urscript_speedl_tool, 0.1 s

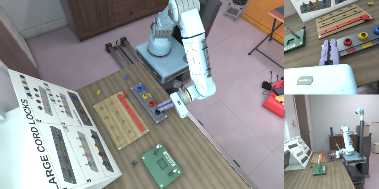R 102 636 342, -91 23 -35, -36 1 93, 5. Base. Camera 695, 3 85 53, 100 -4 0

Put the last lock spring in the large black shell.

speedl(in_tool([-0.004, -0.002, -0.003, 0.02, 0.00, -0.02]), a=5)
rq_move(247)
set_base([0.000, 0.000, 0.00])
